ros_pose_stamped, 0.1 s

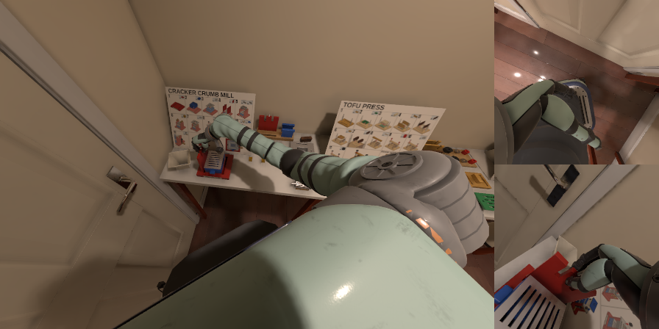R 547 -68 977, 11 10 -99, 58 80 15, 6, tips 13 30 104, 18 47 105, 3 49 105. L 161 205 618, 53 -68 -51, 27 -43 86, 81, tips 13 10 103, 18 -89 104, 3 -90 105. Base. Head -29 57. Camera 54 -33 1563, 47 -26 -84, -48 -88 0
right_pose: {position: {x: 0.5470, y: -0.0684, z: 0.9765}, orientation: {x: 0.306, y: 0.949, z: 0.066, w: 0.037}}
right_gripper: {position: 0.0056}
right_thumb: {thumb_x: 0.0129, thumb_y: 0.0297, thumb_z: 0.1044}
right_index: {index_x: 0.0184, index_y: 0.0474, index_z: 0.1049}
right_middle: {middle_x: 0.0029, middle_y: 0.0485, middle_z: 0.1049}
left_pose: {position: {x: 0.1606, y: 0.2050, z: 0.6177}, orientation: {x: 0.828, y: 0.261, z: 0.175, w: 0.464}}
left_gripper: {position: 0.0806}
left_thumb: {thumb_x: 0.0127, thumb_y: 0.0104, thumb_z: 0.1033}
left_index: {index_x: 0.0178, index_y: -0.0891, index_z: 0.1042}
left_middle: {middle_x: 0.0034, middle_y: -0.0896, middle_z: 0.1052}
base: {forward: 0.0000, left: 0.0000, turn_left: 0.000}
head: {pan: -0.499, tilt: 0.999}

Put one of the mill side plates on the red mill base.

right_pose: {position: {x: 0.5458, y: -0.0707, z: 0.9748}, orientation: {x: 0.309, y: 0.948, z: 0.062, w: 0.042}}
right_gripper: {position: 0.0000}
right_thumb: {thumb_x: 0.0137, thumb_y: 0.0422, thumb_z: 0.1005}
right_index: {index_x: 0.0176, index_y: 0.0395, index_z: 0.1018}
right_middle: {middle_x: 0.0032, middle_y: 0.0447, middle_z: 0.1033}
left_pose: {position: {x: 0.1606, y: 0.2051, z: 0.6176}, orientation: {x: 0.828, y: 0.261, z: 0.175, w: 0.464}}
left_thumb: {thumb_x: 0.0127, thumb_y: 0.0103, thumb_z: 0.1033}
